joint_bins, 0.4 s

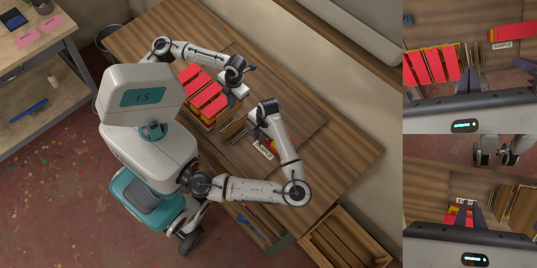R joints 115 62 -96 119 -72 99 -114, 372 -266 177, 0 0 -100, 14 99 0, 16. L joints 107 -5 -80 73 104 -103 -107, 406 -91 230, 0 0 -100, -14 -99 0, 3. Torso joints 316. Base. Camera -222 -484 1458, 33 29 -90, 64 -77 -2

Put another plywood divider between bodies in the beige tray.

127 97 123 122 130 114 150 39 164 163 110 138 167 126 107 0 128 128 128 128
